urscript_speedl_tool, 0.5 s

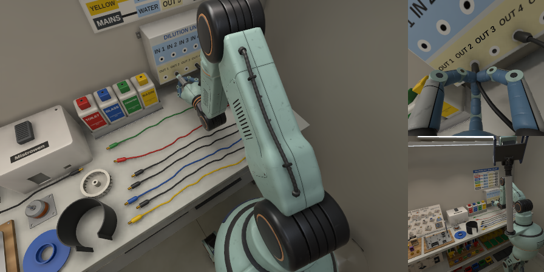R -96 565 632, -50 8 86, 39 91 15, 1, tips 0 -6 133, 8 5 134, -9 5 133. Base. Head -32 58. Camera 695, 0 85 53, 100 0 0

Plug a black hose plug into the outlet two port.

speedl(in_tool([0.000, -0.002, 0.025, 0.00, 0.00, 0.00]), a=5)
rq_move(255)
set_thumb([0.000, 0.000, 0.000])
set_index([0.000, 0.000, 0.000])
set_middle([0.000, 0.000, 0.000])
set_base([-0.001, 0.000, 0.000])
set_head([0.00, 0.00])
